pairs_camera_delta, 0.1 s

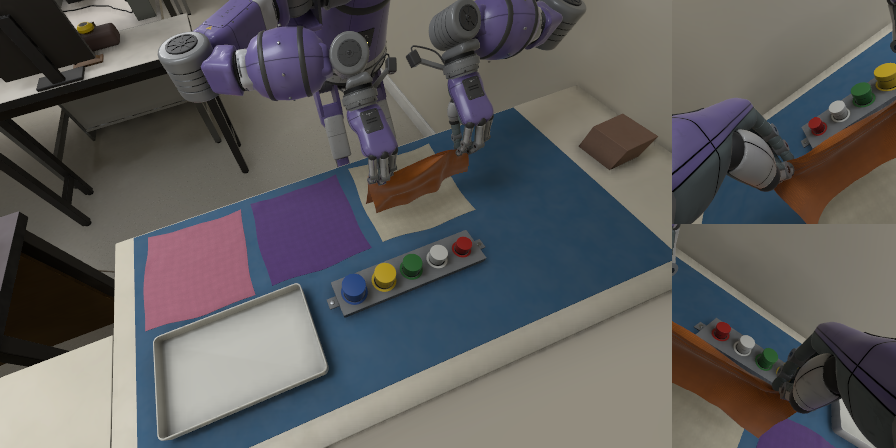R 93 -107 651, 11 59 80, 33 74 -59, 0, tips 13 53 119, 22 55 125, 4 59 124, -13 55 122. L 261 -167 671, 12 59 80, -34 -73 59, 0, tips 16 -47 122, 20 -60 126, 4 -60 123, -13 -55 122. Base. Camera 674, -9 -53 -84

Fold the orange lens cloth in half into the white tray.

R: position x=-9 y=+4 z=-2 rotation rx=-0.3 ry=+0.3 rz=-0.2 thumb thumb_x=+4 thumb_y=+6 thumb_z=-3 index index_x=-1 index_y=-9 index_z=-3 middle middle_x=+0 middle_y=-2 middle_z=-1 ring ring_x=+0 ring_y=+0 ring_z=+0 | L: position x=-10 y=+4 z=-2 rotation rx=-0.3 ry=+0.2 rz=+0.1 thumb thumb_x=+2 thumb_y=-12 thumb_z=-5 index index_x=+0 index_y=+13 index_z=-4 middle middle_x=+0 middle_y=+2 middle_z=-1 ring ring_x=+0 ring_y=+0 ring_z=+0
